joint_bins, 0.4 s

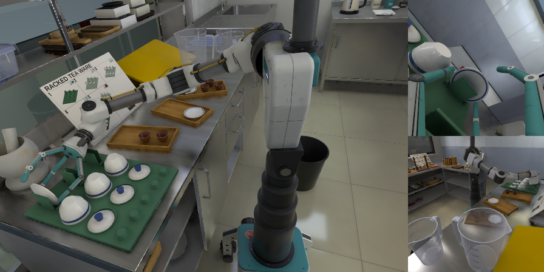R joints 66 20 -67 66 129 -37 -5, 750 162 932, 24 95 -22, 91 -13 40, 118, tips 0 -65 199, 56 32 199, -58 33 200. Torso joints 338. Base. Camera 147 618 1475, 13 -80 -59, -99 -10 -9

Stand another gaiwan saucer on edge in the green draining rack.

136 141 124 147 126 132 144 171 128 128 128 128 128 128 128 128 128 128 128 128 128
